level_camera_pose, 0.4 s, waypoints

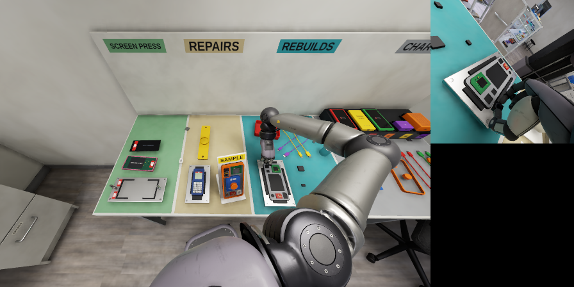R 225 572 313, 1 100 4, 2 4 -100, 6, tips 14 25 90, 16 51 92, 5 38 54, -8 35 49. Base. Head -21 55. Camera 625, 0 82 57, 100 0 0
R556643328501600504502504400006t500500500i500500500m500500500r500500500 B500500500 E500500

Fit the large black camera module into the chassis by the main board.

R559648323500600500498500400000t500504499i500495498r500501499
